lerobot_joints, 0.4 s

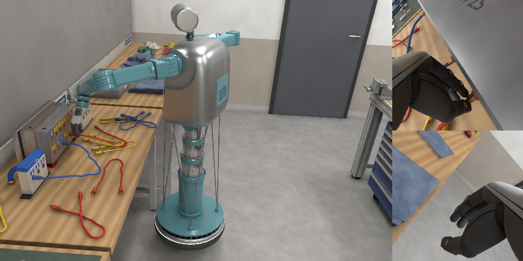R joints 86 109 -89 141 51 -93 103, 275 -504 238, 0 0 -100, 34 -94 0, 28, tips 15 26 124, 21 68 126, 4 68 125. L joints 85 56 -108 87 67 -87 151, 458 444 88, 12 -11 -99, 35 -92 14, 7, tips 15 -34 124, 21 -56 126, 4 -57 124. Torso joints 404. Base. Camera -702 1639 919, 34 -82 -45, -91 -41 4
{"right_j1.pos": 85.9, "right_j2.pos": 108.5, "right_j3.pos": -88.9, "right_j4.pos": 140.7, "right_j5.pos": 50.7, "right_j6.pos": -92.6, "right_j7.pos": 103.3, "right_grip.pos": 29, "right_thumb_x.pos": 15.3, "right_thumb_y.pos": 25.7, "right_thumb_z.pos": 124.3, "right_index_x.pos": 20.9, "right_index_y.pos": 68.3, "right_index_z.pos": 125.5, "right_middle_x.pos": 4.4, "right_middle_y.pos": 68.2, "right_middle_z.pos": 125.3, "left_j1.pos": 85.0, "left_j2.pos": 55.9, "left_j3.pos": -108.0, "left_j4.pos": 87.4, "left_j5.pos": 66.6, "left_j6.pos": -87.2, "left_j7.pos": 150.5, "left_grip.pos": 7, "left_thumb_x.pos": 15.1, "left_thumb_y.pos": -34.4, "left_thumb_z.pos": 124.1, "left_index_x.pos": 21.5, "left_index_y.pos": -55.7, "left_index_z.pos": 125.8, "left_middle_x.pos": 4.1, "left_middle_y.pos": -56.7, "left_middle_z.pos": 124.4, "t1.pos": 403.5, "forward.pos": 0.0, "left.pos": 0.0, "turn_left.pos": 0.0}

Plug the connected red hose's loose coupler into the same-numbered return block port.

{"right_j1.pos": 85.9, "right_j2.pos": 108.6, "right_j3.pos": -88.9, "right_j4.pos": 140.7, "right_j5.pos": 50.7, "right_j6.pos": -92.6, "right_j7.pos": 103.3, "right_grip.pos": 29, "right_thumb_x.pos": 15.4, "right_thumb_y.pos": 25.8, "right_thumb_z.pos": 124.3, "right_index_x.pos": 20.9, "right_index_y.pos": 68.7, "right_index_z.pos": 124.9, "right_middle_x.pos": 4.4, "right_middle_y.pos": 68.2, "right_middle_z.pos": 125.3, "left_j1.pos": 87.9, "left_j2.pos": 58.2, "left_j3.pos": -108.8, "left_j4.pos": 101.2, "left_j5.pos": 64.6, "left_j6.pos": -100.1, "left_j7.pos": 159.3, "left_grip.pos": 30, "left_thumb_x.pos": 15.5, "left_thumb_y.pos": -25.3, "left_thumb_z.pos": 124.2, "left_index_x.pos": 21.5, "left_index_y.pos": -69.1, "left_index_z.pos": 125.2, "left_middle_x.pos": 4.1, "left_middle_y.pos": -69.4, "left_middle_z.pos": 125.1, "t1.pos": 403.8, "forward.pos": -0.3, "left.pos": 0.0, "turn_left.pos": 0.0}
